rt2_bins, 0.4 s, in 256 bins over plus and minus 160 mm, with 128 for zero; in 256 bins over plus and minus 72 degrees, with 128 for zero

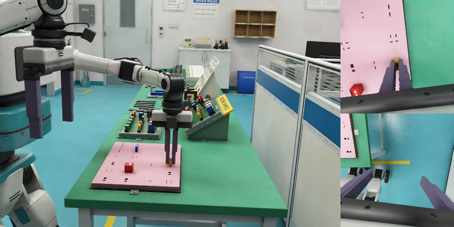R 360 -301 1061, 0 0 -100, 0 -100 0, 128. L 547 122 840, 0 0 -100, 99 16 0, 8. Base. Camera 753 -1013 1280, -18 96 -24, 98 19 3

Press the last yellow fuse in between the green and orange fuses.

0 128 128 128 128 128 128 0 127 129 157 128 128 128 255 128 128 128
